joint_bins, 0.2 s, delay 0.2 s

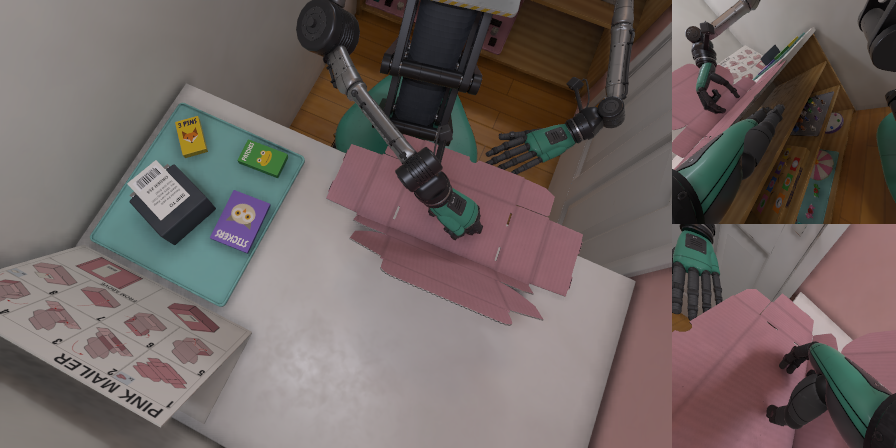R joints 63 5 -62 63 71 -63 -38, 529 114 829, 0 -1 -100, 14 99 -1, 57, tips 15 11 124, 24 83 125, 6 83 125, -10 40 66, -22 39 60. L joints -34 25 19 113 88 -60 -84, 284 259 717, 18 -26 -95, -52 79 -31, 29, tips 56 -104 74, 27 -143 97, 4 -153 102, -18 -145 98, -40 -123 85. Torso joints 257. Base. Camera 852 -42 1696, -27 -8 -96, -27 96 -1

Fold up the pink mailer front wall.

128 127 128 125 128 129 126 153 128 128 128 128 128 128 128 128 128 128 128 128 128 128 128 134 129 125 126 126 128 132 76 128 128 128 128 128 128 128 128 128 128 128 128 128 128 128 128 128 128 128
